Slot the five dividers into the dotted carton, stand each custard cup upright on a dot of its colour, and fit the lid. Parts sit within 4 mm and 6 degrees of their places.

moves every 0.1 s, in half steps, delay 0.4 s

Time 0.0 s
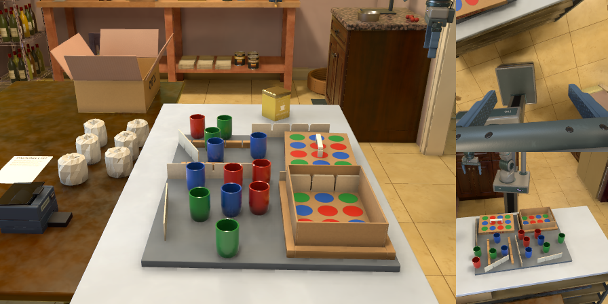C526 R644584592499600501526500596110e705514529

hold
B503500502
B512500506
B525500512
B538501519
B549501525
B558502529
R497500499 B564502530
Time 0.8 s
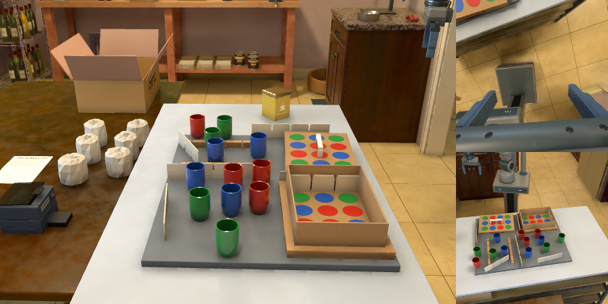C526 R639584592499600501525500597110e700514530

B568502532
B569502531
B568502532
B564502531
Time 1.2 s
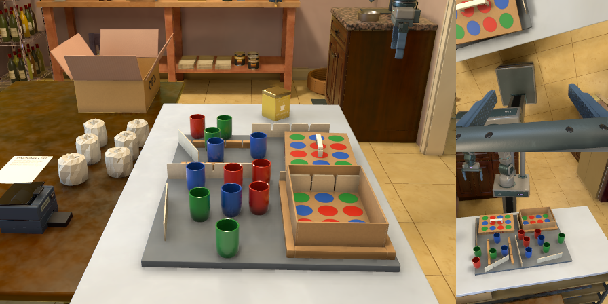C526 R611584589499600501517500598110e677514532

B557501527
B548501522
B537501517
B525501513
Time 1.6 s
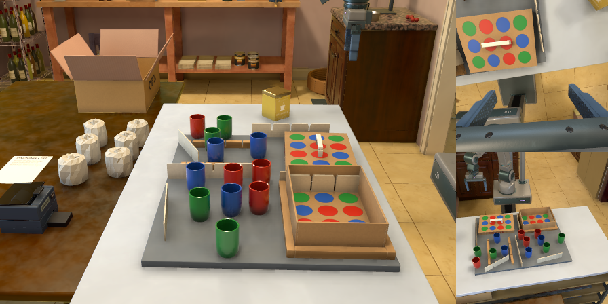C526 R581584585499600500510500600110e656514533

B512500505
R505498502
hold
hold
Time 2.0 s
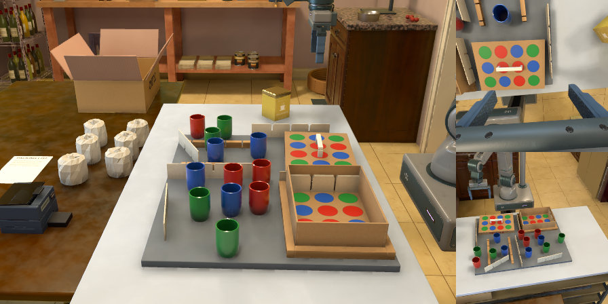C526 R558585580500600500503500600110e634514533

hold
hold
hold
R495518509500500500460
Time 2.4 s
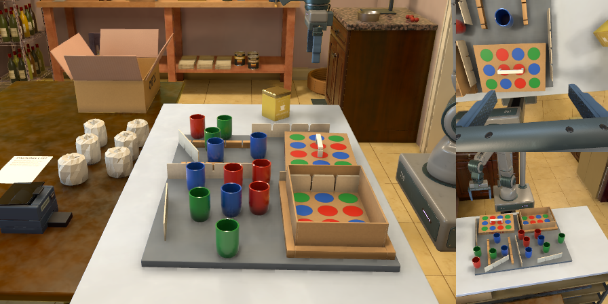C526 R557584579499600501503500600110e631514533

R490538517500500500460
R481568532500500500460
R476588540500498500460
R472600546500498500460
R472602546500498500482
